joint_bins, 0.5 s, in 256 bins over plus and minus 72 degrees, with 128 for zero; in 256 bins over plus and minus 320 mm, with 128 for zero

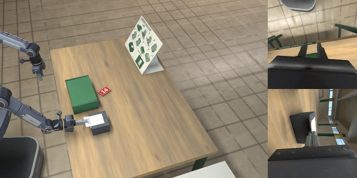R joints -20 57 -26 94 -15 -46 100, 711 -108 82, 94 26 -20, 19 5 98, 0. L joints -37 12 -33 105 -14 67 10, 402 220 162, 0 -1 -100, 0 100 -1, 30. Torso joints 429. Base. Camera 919 -1068 1350, 6 70 -72, 100 -6 3

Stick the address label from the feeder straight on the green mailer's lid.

127 123 128 130 127 131 128 0 128 128 128 128 128 128 128 70 128 128 128 128
